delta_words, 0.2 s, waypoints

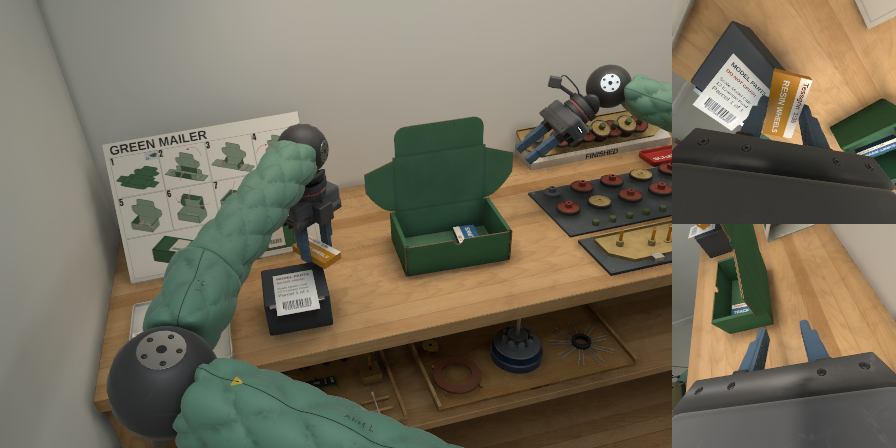R 358 630 1191, -79 60 -10, -13 0 99, 44. L -101 660 932, 0 100 0, 71 0 70, 43. Base. Camera 777, -5 55 84, 100 10 0

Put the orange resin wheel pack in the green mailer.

R right 0 tipaway 0 L right 44 down 1 away 24 cw 10 close 3
